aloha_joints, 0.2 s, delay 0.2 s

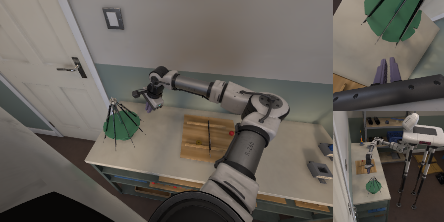R joints 16 95 -92 106 -82 68 -68, 615 366 197, -6 31 -95, 39 88 27, 8. Torso joints 679. Base. Head 30 47. Camera 239 40 710, 59 34 -73, 50 -87 0
[0.273, 1.658, -1.613, 1.855, -1.438, 1.191, -1.190, 0.08, 0.679, 0.000, 0.000, 0.000, 0.525, 0.821]

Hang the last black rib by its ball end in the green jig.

[0.656, 1.670, -1.737, 2.229, -1.935, 0.951, -1.137, 0.13, 0.679, 0.000, 0.000, 0.000, 0.525, 0.821]
